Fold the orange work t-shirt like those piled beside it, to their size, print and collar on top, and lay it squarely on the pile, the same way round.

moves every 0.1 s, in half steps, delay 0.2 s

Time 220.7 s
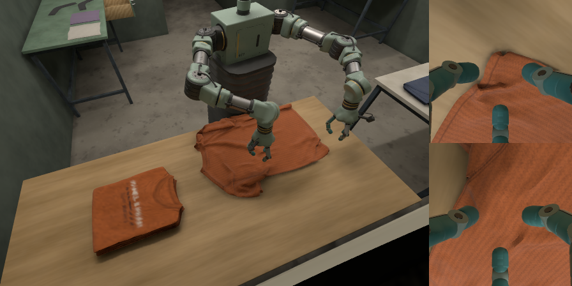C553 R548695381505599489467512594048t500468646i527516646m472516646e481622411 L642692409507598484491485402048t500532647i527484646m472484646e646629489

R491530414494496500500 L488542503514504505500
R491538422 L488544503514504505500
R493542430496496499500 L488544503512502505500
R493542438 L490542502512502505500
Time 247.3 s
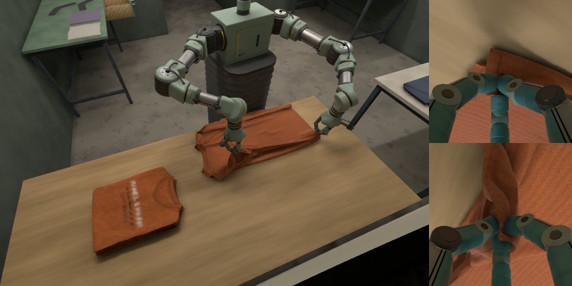C553 R519697390505599488462513592002t500492647i509505646m493505647e451622418 L632708427495599511487510401001t500505647i508494647m491494645e645636489

R482550544509500504500 L488522528514500507500
R485550537507500502500 L491522523514500505500
R489546530507500502500 L493522520511500503500
R493532520
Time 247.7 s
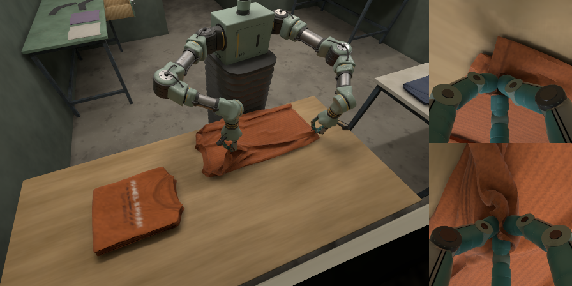C553 R515705398503600494462506592002t500492647i509505646m493505647e448626419 L630711432492598519486518403001t500505647i508494647m491494645e645638488

R497518511
hold
hold
hold
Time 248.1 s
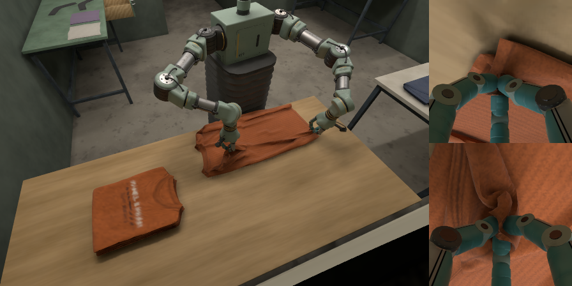C553 R514711402501600497462503592002t500492647i509505646m493505647e448629419 L629714434490597524486522404001t500505647i508494647m491494645e644639488

R498506509 L499504504
R494510516e500496500 L498506507
R490516525502500501500e500500500 L497508511
R489518530e497504503 L497510511
R487520532503500503500 L497510513e503514505
